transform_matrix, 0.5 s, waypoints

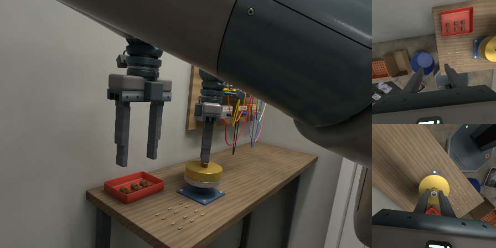R 523 -83 122, 0 0 -100, -60 80 0, 31. L 511 198 178, 0 0 -100, -2 -100 0, 69. Base. Camera 125 545 349, 60 -78 -18, -78 -62 9
right matrix: -0.799 -0.601 0.000 0.523 -0.601 0.799 -0.003 -0.083 0.002 -0.003 -1.000 0.122; gripper: 0.031
left matrix: 1.000 -0.024 -0.001 0.511 -0.024 -1.000 0.001 0.198 -0.001 -0.001 -1.000 0.178; gripper: 0.069
base: 0.000 0.000 0.000

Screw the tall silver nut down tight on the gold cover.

right matrix: 0.421 -0.907 0.002 0.522 -0.907 -0.421 -0.002 -0.083 0.003 -0.001 -1.000 0.121
